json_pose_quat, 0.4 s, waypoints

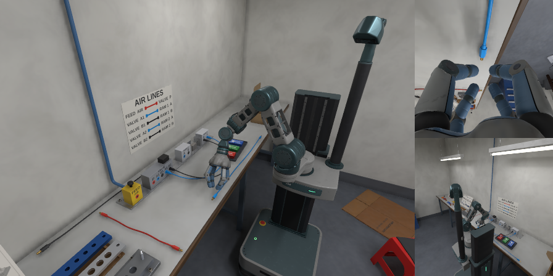R 363 -329 79, 57 8 -82, 48 78 41, 34, tips 0 -26 158, 27 0 158, 0 27 157, -27 0 157. Base. Camera 1150 93 822, -76 -45 -47, -51 86 -1
{"arm": {"position": [0.363, -0.329, 0.079], "rotation": [0.269, 0.304, 0.904, 0.135], "gripper": 0.034, "thumb": [0.000, -0.026, 0.158], "index": [0.027, 0.000, 0.158], "middle": [0.000, 0.027, 0.157], "ring": [-0.027, 0.000, 0.157]}, "base": [0.000, 0.000, 0.000]}

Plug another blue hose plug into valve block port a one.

{"arm": {"position": [0.361, -0.330, 0.026], "rotation": [0.266, 0.310, 0.904, 0.130], "middle": [0.000, 0.027, 0.158]}}
